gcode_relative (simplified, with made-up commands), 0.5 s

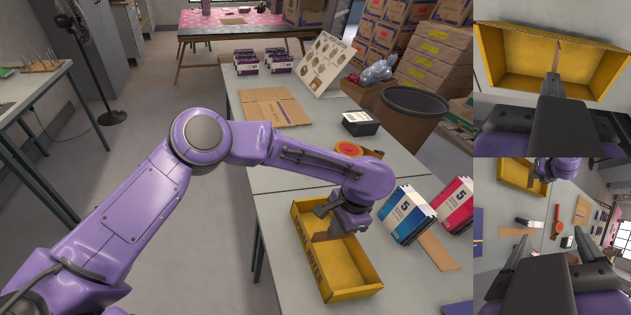R 512 -331 437, 30 64 -71, 30 64 71, 78. L 505 -63 102, 0 1 -100, -83 -56 -1, 2. Base. Head 26 43. Camera 125 36 636, 66 32 -68, 44 -90 0

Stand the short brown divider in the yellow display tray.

T2 G91 G1 X-1.0 Y1.6 Z-36.1 A0.0 B0.0 C0.0 S3.0
